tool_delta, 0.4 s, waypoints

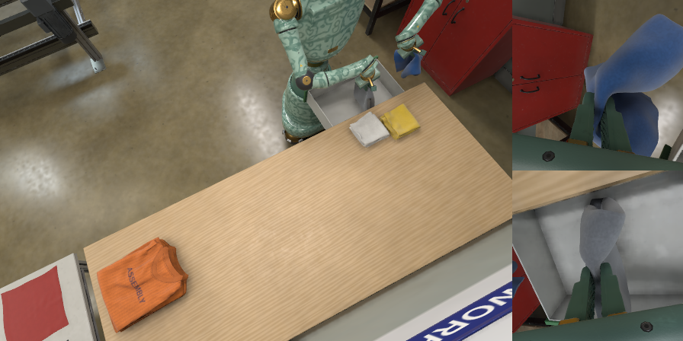R 465 1320 954, 26 96 12, -86 28 -42, 9. L 728 1299 1141, 56 79 27, -71 62 -34, 9. Base. Camera 2189, -9 93 36, 100 9 0

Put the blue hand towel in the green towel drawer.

R500533507507500500496 L500500500501500500496 B500500500
